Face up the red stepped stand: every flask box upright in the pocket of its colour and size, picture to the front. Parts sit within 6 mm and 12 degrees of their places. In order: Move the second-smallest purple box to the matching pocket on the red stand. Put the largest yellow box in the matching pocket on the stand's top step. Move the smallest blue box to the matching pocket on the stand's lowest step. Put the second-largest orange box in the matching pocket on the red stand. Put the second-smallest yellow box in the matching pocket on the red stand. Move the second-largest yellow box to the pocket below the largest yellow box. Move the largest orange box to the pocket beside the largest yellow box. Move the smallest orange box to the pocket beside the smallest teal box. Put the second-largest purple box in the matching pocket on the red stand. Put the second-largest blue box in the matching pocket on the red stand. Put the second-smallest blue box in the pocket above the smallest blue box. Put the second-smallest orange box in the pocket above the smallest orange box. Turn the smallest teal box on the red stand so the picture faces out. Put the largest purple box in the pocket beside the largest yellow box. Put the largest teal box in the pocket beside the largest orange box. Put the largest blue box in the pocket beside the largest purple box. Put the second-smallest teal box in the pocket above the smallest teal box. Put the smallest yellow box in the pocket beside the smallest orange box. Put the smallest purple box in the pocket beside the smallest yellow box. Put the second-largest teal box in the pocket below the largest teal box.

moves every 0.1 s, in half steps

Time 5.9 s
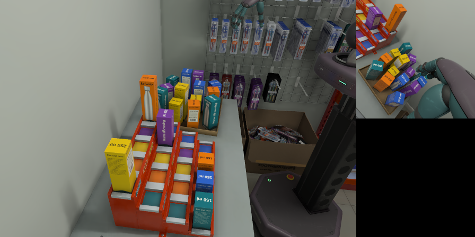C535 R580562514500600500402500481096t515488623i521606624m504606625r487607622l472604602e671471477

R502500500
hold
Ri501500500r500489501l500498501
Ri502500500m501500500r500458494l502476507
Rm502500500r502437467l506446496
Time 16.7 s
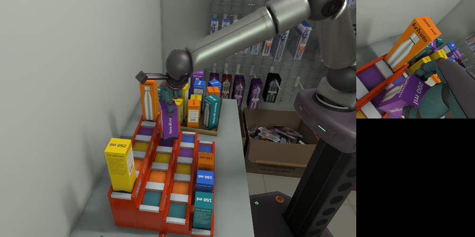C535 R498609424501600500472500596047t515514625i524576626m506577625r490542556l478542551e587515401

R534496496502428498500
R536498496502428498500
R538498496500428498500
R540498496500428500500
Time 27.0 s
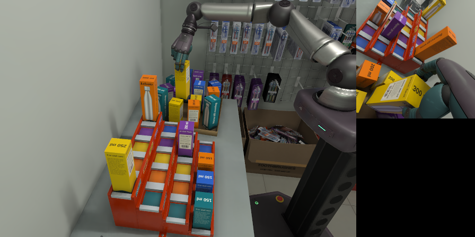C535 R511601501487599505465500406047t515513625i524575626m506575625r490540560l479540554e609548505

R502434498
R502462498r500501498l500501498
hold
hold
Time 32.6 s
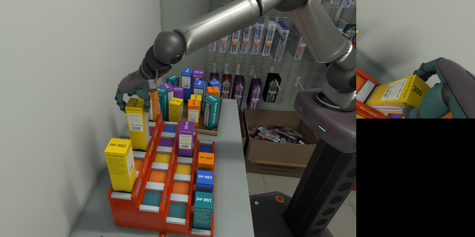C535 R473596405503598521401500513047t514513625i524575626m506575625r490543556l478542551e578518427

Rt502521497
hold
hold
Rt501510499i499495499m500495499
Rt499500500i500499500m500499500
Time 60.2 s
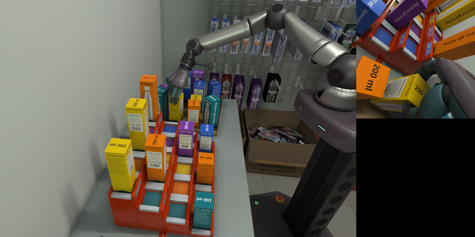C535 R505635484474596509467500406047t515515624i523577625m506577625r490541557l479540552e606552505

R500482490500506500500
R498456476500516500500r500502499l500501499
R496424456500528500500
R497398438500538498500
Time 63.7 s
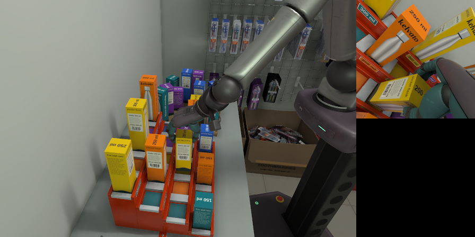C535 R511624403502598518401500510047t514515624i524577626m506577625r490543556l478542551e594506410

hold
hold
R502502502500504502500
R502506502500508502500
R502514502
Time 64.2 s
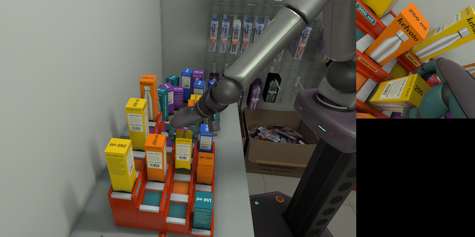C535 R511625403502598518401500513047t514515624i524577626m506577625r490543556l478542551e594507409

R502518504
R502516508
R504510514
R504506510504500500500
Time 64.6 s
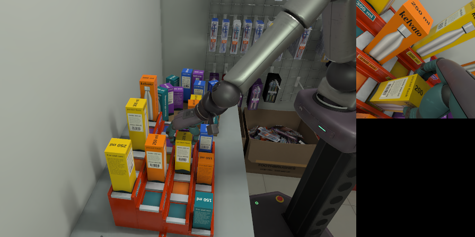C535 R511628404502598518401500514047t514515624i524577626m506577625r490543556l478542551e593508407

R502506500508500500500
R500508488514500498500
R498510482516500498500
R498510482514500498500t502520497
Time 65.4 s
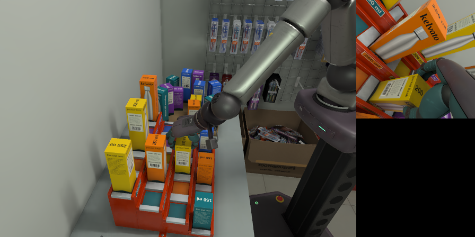C535 R511630401504595530401499514047t514515624i524577626m506577625r490543556l478542551e591512402

R502500502
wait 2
Rt501510499i499496500m500494499
R502498502t501500500i500499500m500499500
R502496502t500498500i500502500m500502500
R504492502t500496500i500504500m500504500
R502472502498500500500t500491500i500511500m500511500r500499502l500499501
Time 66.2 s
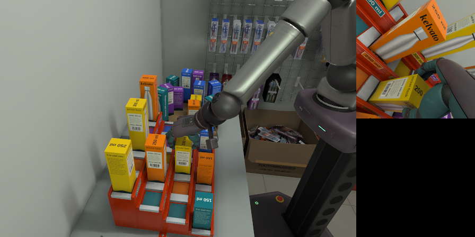C535 R511630400504595530401500514055t515511624i524580626m506580626r490543556l478542551e591511402

R500450502494500502500t500490500i500511500m500511500r500500504l501498505
R490424500490500502500t500494500r500499503l500499503
R480406494488500502500r500498506l501498503
R462390480484500502500t501501500l501498503
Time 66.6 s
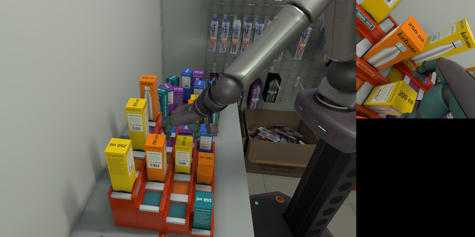C535 R509618399503597525401499514072t514503624i524590626m506590626r490541562l478539555e595506408

R448382468482500502500r500499505
R434388451478500502500r500500502
R423400439476498504500r500500502l500500502
R413416427474498504500
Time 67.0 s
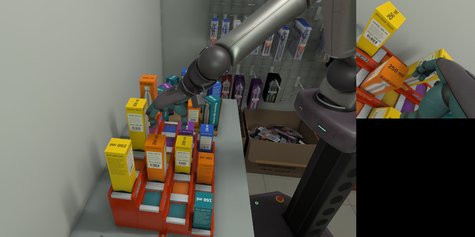C535 R500602392502599514401500514071t515504624i524590626m506590626r490540565l479538558e596504415

R405432423474498504500
R401446419474500504500l500501501
R399456419474500504500
R403468421476500504500e424572489
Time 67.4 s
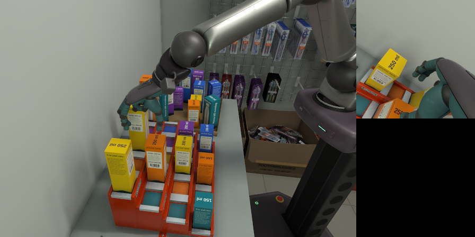C535 R481591376500600498401500513071t515504624i524590626m506590626r490540566l478539560e586511415

R413480427478500504500
R431498441482500504500
R450510456484500504500
R472512474
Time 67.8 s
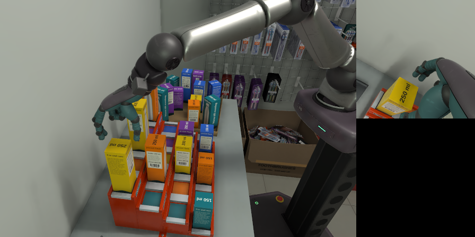C535 R469591365499599488401501513071t515504624i524590626m506590626r490540566l478539560e576522412

hold
hold
R502498502
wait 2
R502514502t500505500i500497500m500495500
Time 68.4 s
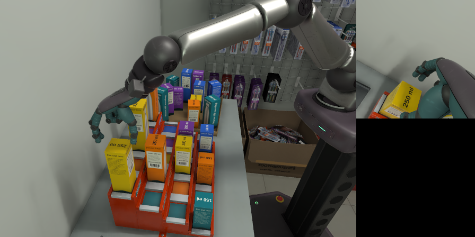C535 R468591364498599487401500513071t515504624i524590626m506590626r490540566l478539560e575524411

R502532504
R504548504i500497500m500495500
R502550502498498500500t500504500i500497500m500495500
R502538502t500504500i500497500m500495500
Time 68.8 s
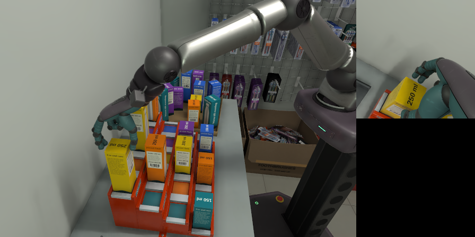C535 R468598364498599486401500513061t515509625i524586626m506584626r490540566l478539560e574526411

R502526504t500504500i500496500m500495500
R502512504500500500500t500504500i500496500m500495500
Rt499504500i500496500m500495500
Rt499499500i500496500m500495500
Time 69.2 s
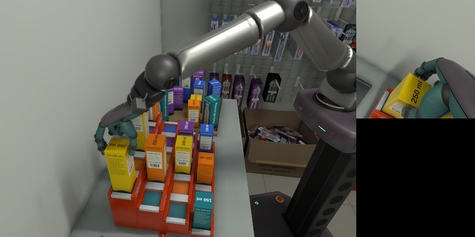C535 R468601364498599486401500512052t516513625i524581626m506578626r490540566l478539560e573527411

Ri500495500m500500499
Rt500499500i500495500
R502496502i500494500m500501500
R502490502t500502500i500499500m500499500
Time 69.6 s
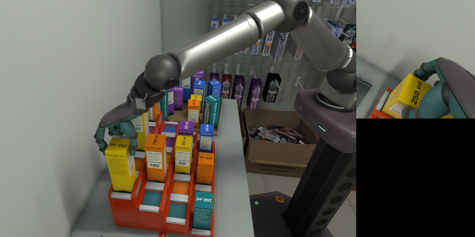C535 R468601364499599486401500512051t515511625i524576626m506578625r490540566l478539560e573527411

R502482502t500510499i499497499m500496499r500500499l501500499
R502464502t501517498i499494498m500493498r500500497l501500497
R502448502t502520497i499490498m500491498
R502450504r500500497l501500497
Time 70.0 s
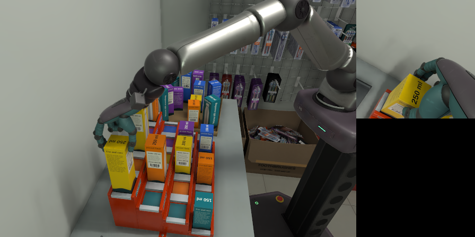C535 R468597364498599486401500512048t515514624i523576625m506577625r490540564l479539557e574526411

R504460504t501519497i499489498m500490498r500500497
Rr500500497l500500498
Rr500500497l500500498
R502494502
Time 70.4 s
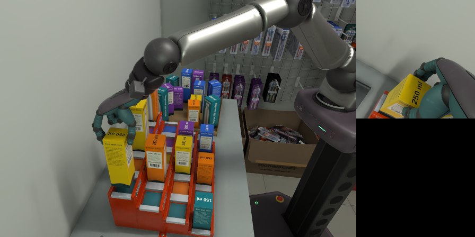C535 R468592364499599486401500512047t515514624i523576625m506576625r490540560l479539555e575524412

Rr500501497l500501498
hold
hold
R508472498500510500500r499501499l500501498
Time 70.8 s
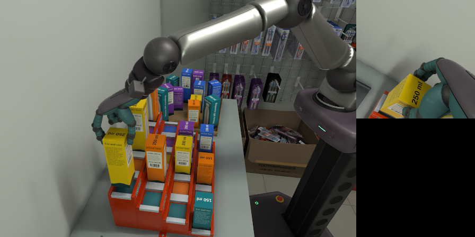C535 R468592364499599486401500512047t515514624i523576625m506576625r490541558l479540553e575524412

R514442494498522500500
R526408498498536502500
R540390510498548502500r500501499l500501499
R558382531498558502500
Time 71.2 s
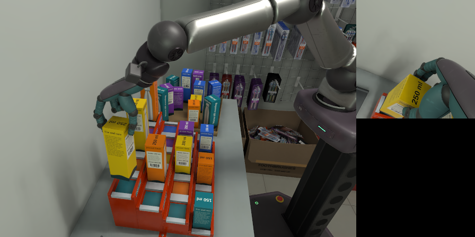C535 R471580364496599486404500529047t515514624i523576625m506576625r490542557l478541551e579520408

R572386549498566502500e560444489
R583410573498570502500
R591436591498572502500
R591468611498572500500
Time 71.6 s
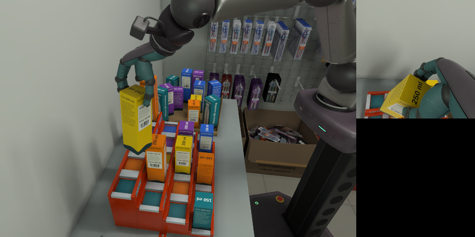C535 R483565373489599487422500563047t515514624i523576625m506576625r490542556l478542551e591509407

R585492621498574500500
R567514629498574502500
R549536628498574502500
R533566616498572502500
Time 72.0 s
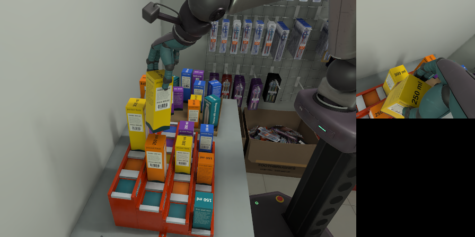C535 R495565393483598491455500589047t515514624i523576625m506576625r490542556l478542551e600503410

R521596598500572502500
R513620572500566502500
R506632546500558502500
R502634518500548502500e434558471
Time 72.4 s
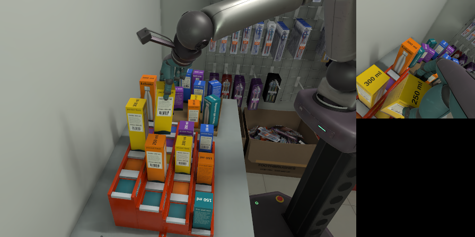C535 R497583407479598498492501600047t515514624i523576625m506576625r490542556l478542551e594508407

R498626498500538502500
R494610480500528502500
R494588472500518500500
R496556478500510500500
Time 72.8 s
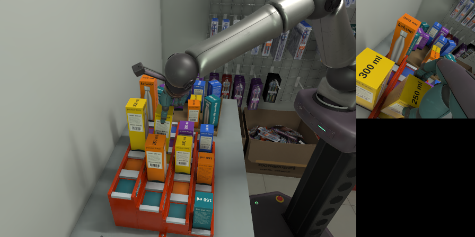C535 R496603405478598502511500599047t515514624i523576625m506576625r490542556l478542551e584518401

hold
R502506500
hold
hold
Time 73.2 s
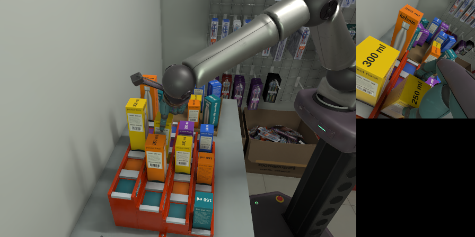C535 R496607403479598503513500599047t515514624i523576625m506576625r490542556l478542551e582520400

R504502502
R508506502500502500500
R508510504
R508510504
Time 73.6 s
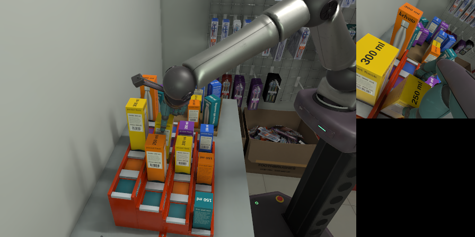C535 R496608403479598503514500599047t515514624i523576625m506576625r490542556l478542551e582520400

R510508502
R514506500
R508506502498500496500
R496508504498500490500
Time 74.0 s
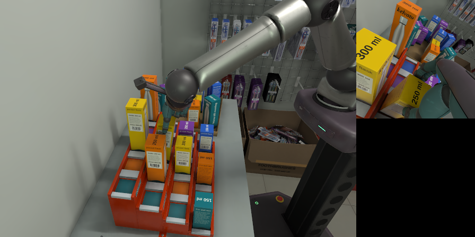C535 R498609403479598503514500599047t515514624i523576625m506576625r490542556l478542551e583520399

R482510506498500484500t502520497i500490499m499491498r500501500
R476512506496500482500
R478512506496500482500
R484510506496500486500
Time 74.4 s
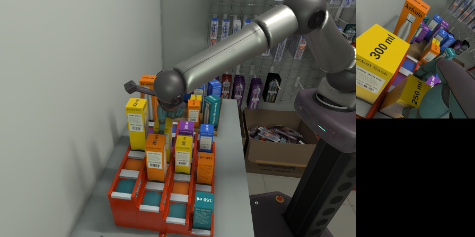C535 R495612404489599501514500599047t515514624i524576625m506576625r490543556l478542550e577526400

R490504504
hold
R500500502
hold
